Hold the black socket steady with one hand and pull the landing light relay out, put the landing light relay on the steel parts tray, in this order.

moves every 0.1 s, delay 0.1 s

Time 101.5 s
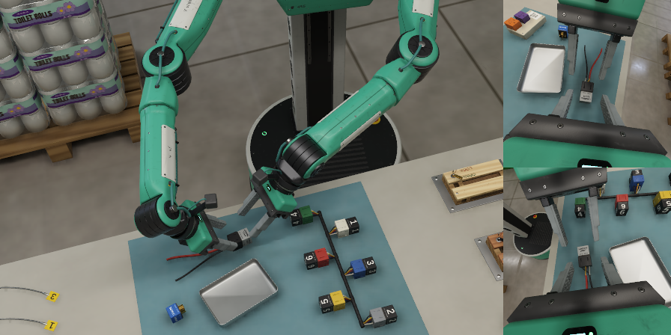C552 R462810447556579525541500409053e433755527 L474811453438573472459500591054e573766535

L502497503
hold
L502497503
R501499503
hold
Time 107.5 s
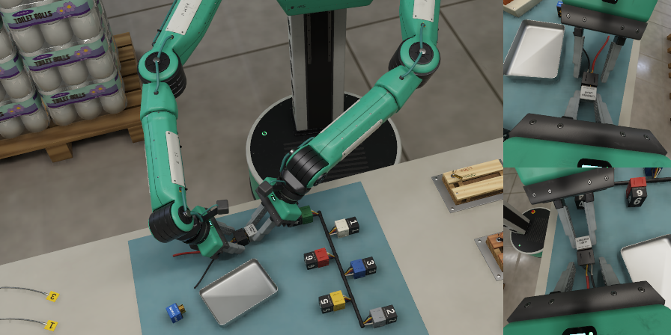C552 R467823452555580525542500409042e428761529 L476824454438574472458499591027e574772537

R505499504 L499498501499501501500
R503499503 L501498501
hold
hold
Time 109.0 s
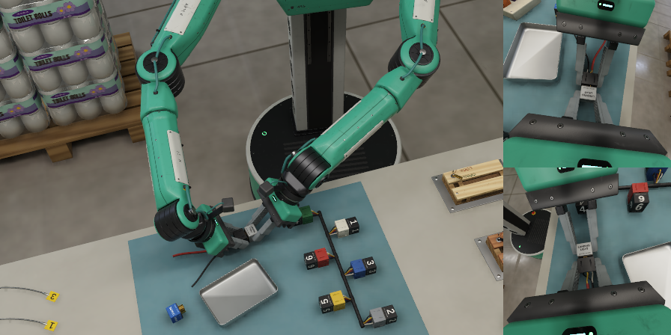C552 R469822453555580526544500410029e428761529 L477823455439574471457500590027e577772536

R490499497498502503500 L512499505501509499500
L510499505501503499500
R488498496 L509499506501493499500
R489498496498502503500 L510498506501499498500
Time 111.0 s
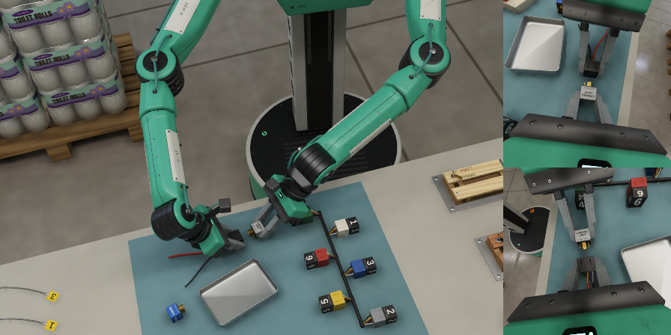C552 R466822451553581524542500409029e427760529 L481824456440575473459500591027e581772536

R502500502501500498525 L500501501499499502519
L501501502499500502500
hold
hold
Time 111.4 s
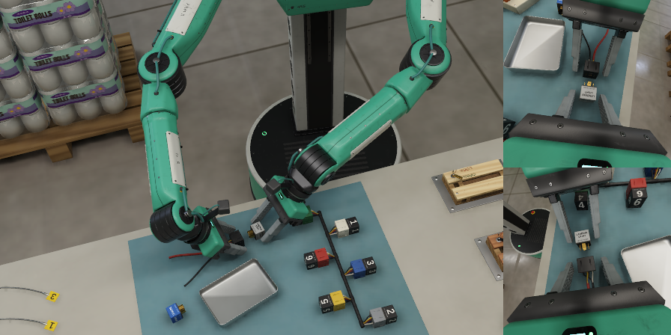C552 R466823451554580525542500409054e429761529 L480824456438573472458500591046e581773536

L502497501
R502498503 L504492503
R505497504 L507485505
R508496506 L512477509
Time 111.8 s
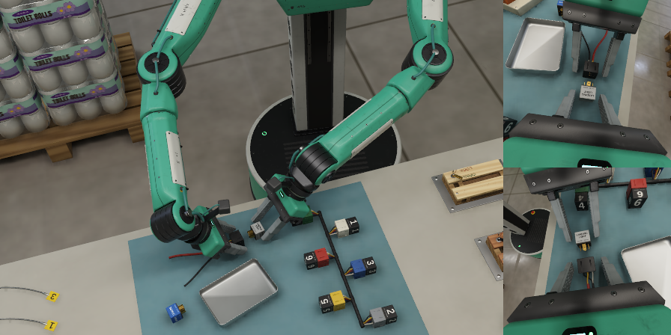C552 R467822452554580525542500409054e428761529 L482822457438573471458500591046e584772535

R511495508499499501500 L517470514
R515495509 L524468521
R518496510499499501500 L529469528
R517498510 L531474532
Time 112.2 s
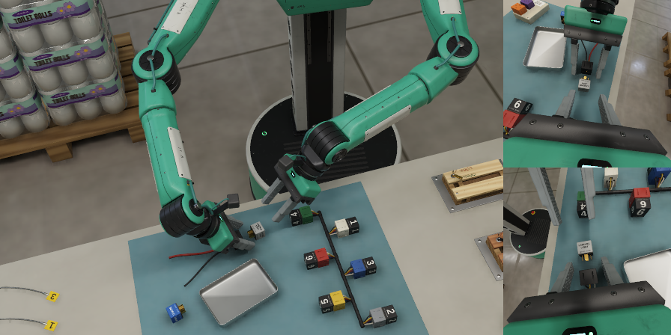C552 R473821454553581525543500410054e425760531 L491809465438573471458500591046e601766534

R514500509500499501500 L529480532
R512502507 L522487526
R510503506500500501500 L516492518
R506502504 L508497510
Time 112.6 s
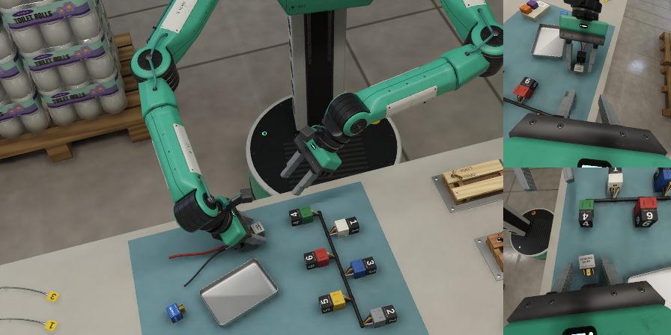C552 R478822457552582525544500410054e424760531 L501803475438573471458500591046e616764536

R504501503
hold
hold
hold
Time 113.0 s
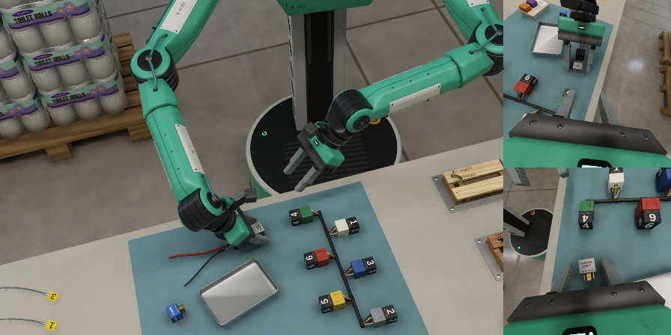C552 R479823457552582525544500410054e424761531 L501803476438573472458500591046e617764536

hold
hold
R500499501
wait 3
R501499501499500500460
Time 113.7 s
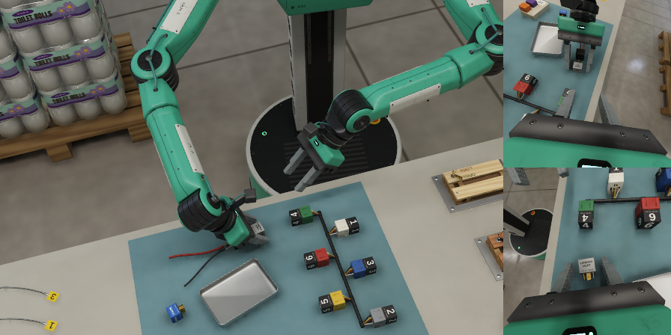C552 R479823457552582525544500410054e424761531 L501803476438573472458500591046e616764536

R501499501499500500460
R501498502500500500460
R501498502500500500472
hold
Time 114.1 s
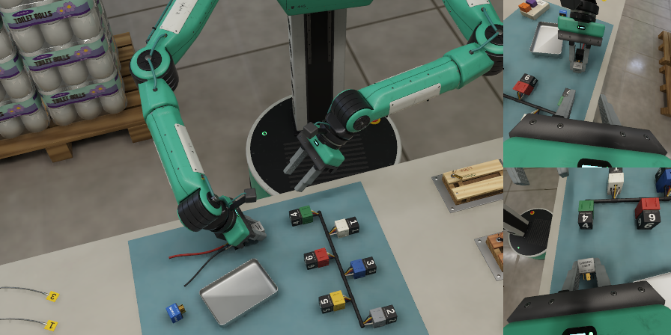C552 R479823457552582525544500410027e424761531 L501803476438573472458500591046e616764536

hold
R500495501
R501488501500503500500
R501481499500507500500
R500476496500512500500
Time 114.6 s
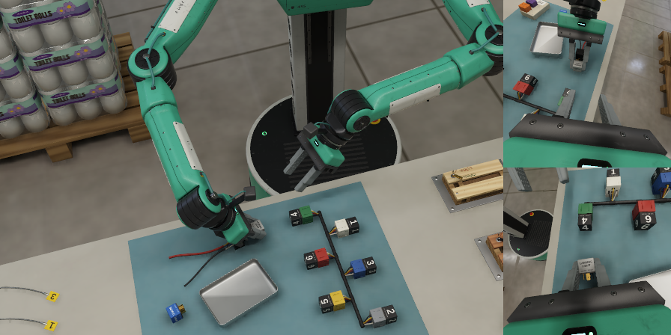C552 R479819457553582522539500408027e421759532 L501803476438573472458500591046e616764536

R499476489500516500500
R498479481500518500500
R496485475500518500500
R495491471499518500500
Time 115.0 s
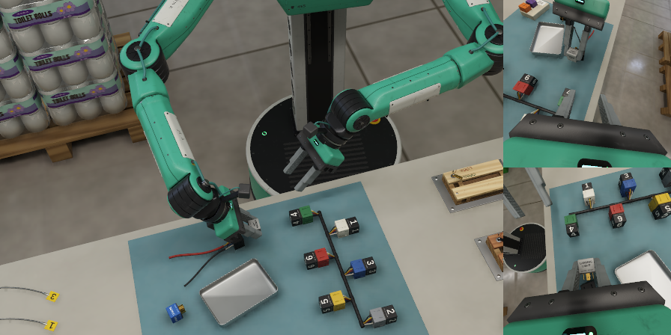C552 R478811449557582509515500401027e419755533 L501803476438573472458500591046e617764536

R495496470499519500500
R494498470499519500500
R494499470499518501500 L501498502
R494501471499518501500
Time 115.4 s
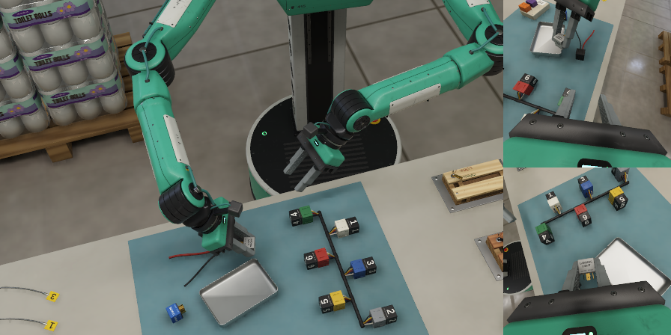C552 R474810436557582493488500401027e424755530 L501803476438573472458500591046e617764536

R495503473500518500500
R494505476500516500500
R496507480499514501500
R497510485499513501500
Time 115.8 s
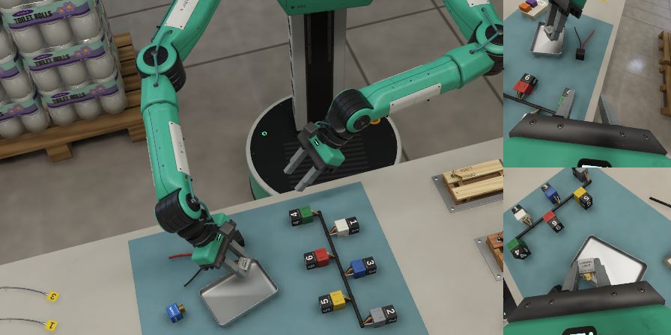C552 R471813424553582479463500407027e430756528 L501803476438573472458500591046e617764536

R498512490499511500500
R498512495499510500500
R500511498500507500500
R500510500500505500500
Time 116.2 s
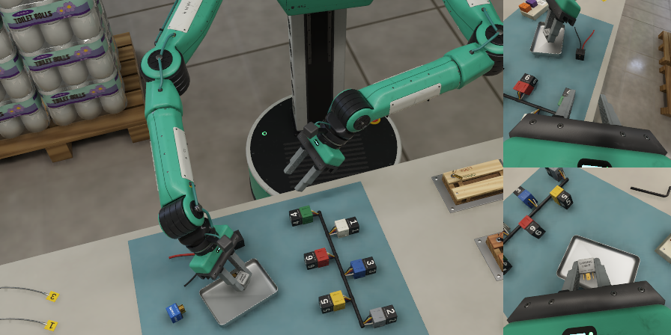C552 R470818421551582473452500412027e431759528 L501803476438573472458500591046e617764536

R501509501
R501507502
R501503502
hold
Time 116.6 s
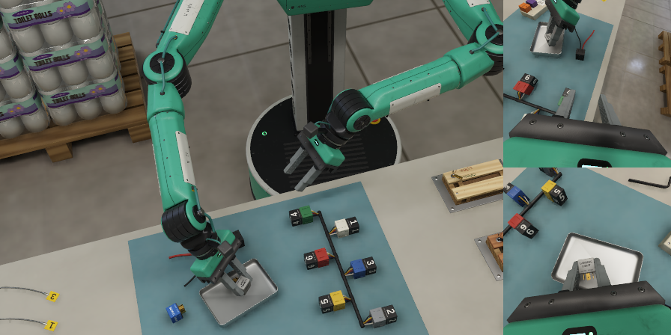C552 R470822421550582472450500413027e432760528 L501803476438573472458500591046e617764536

hold
hold
hold
R502498503
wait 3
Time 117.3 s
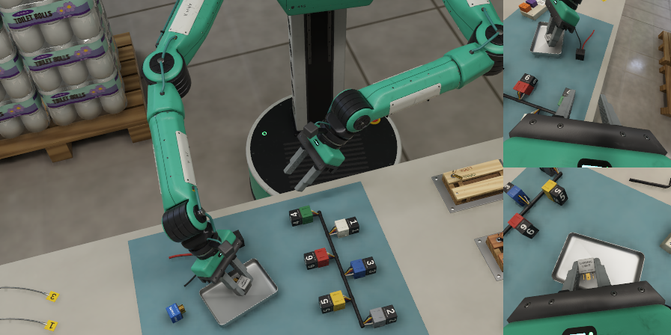C552 R471822421550582472450500413027e431760528 L501803476438573472458500591046e617764536

R501499502
R501500502500500501517
hold
hold
hold
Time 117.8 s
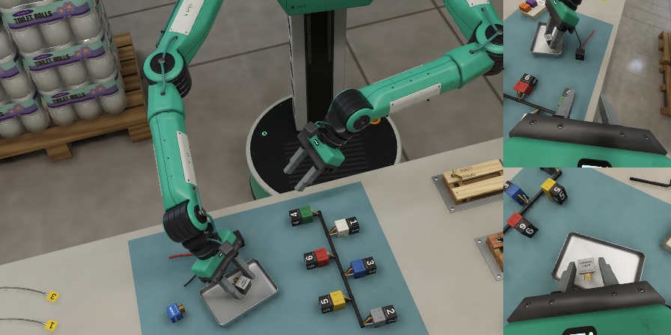C552 R471822421550582472450500413044e432761528 L501803476438573472458500591046e617764536

R500497502
R498491503
R497484504
R493474506e489485503
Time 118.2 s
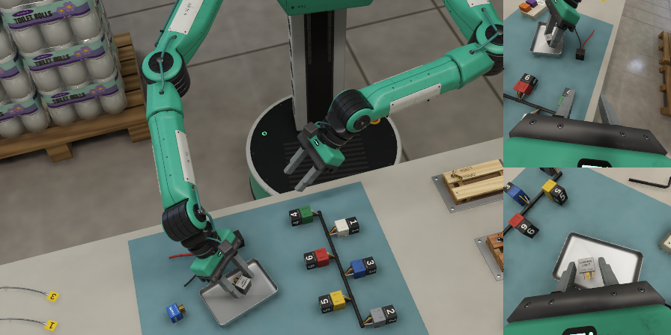C552 R470819421550582472450500413044e430759528 L501803476438573472458500591046e617764536

R490466508
R486459510
R486459510
R488467509
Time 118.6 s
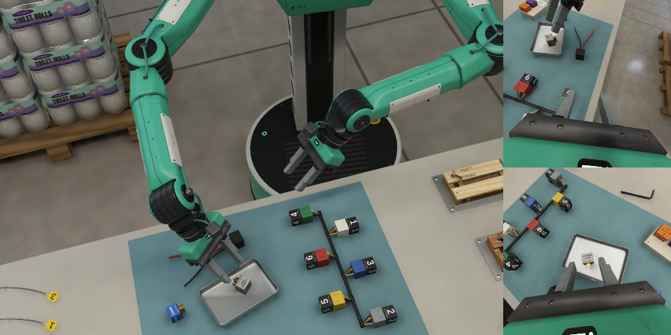C552 R464804425549582471450500413044e420750532 L501803476438573472458500591046e617764536

R492478507
R496489504
hold
hold
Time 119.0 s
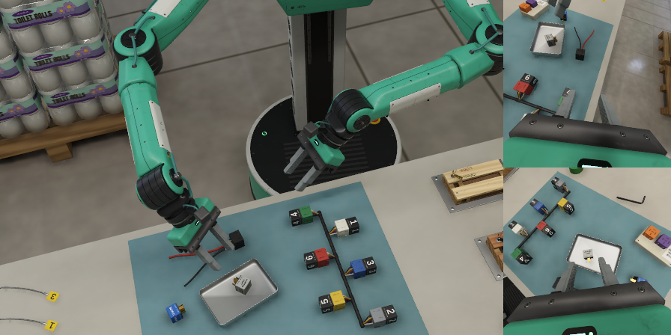C552 R462799426550582472451500413044e417747533 L501803476438573472458500591046e617764536

hold
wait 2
R500499501
hold
hold
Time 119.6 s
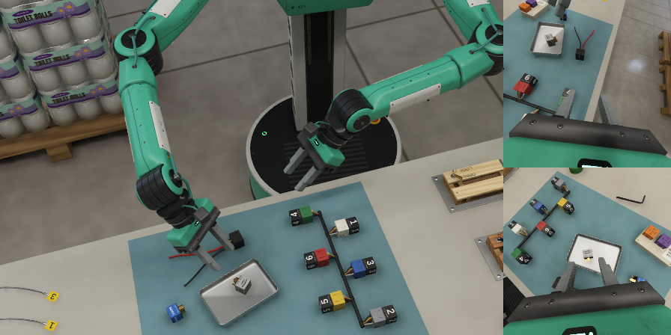C552 R462799426550582472451500413044e417748533 L501803476438573472458500591046e617764536

hold
hold
hold
hold
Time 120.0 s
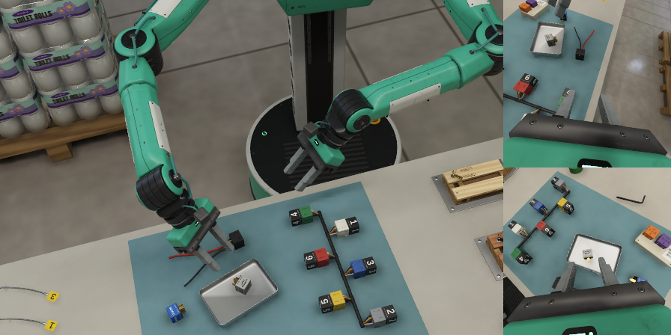C552 R462799426550582472451500413044e417748533 L501803476438573472458500591046e617764536

hold
hold
hold
hold
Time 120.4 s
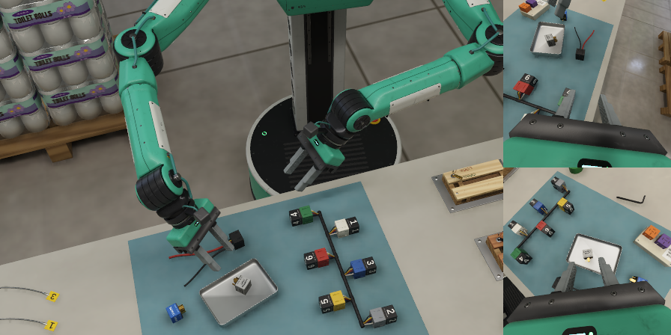C552 R462799426550582472451500413044e417748533 L501803476438573472458500591046e617764536

done
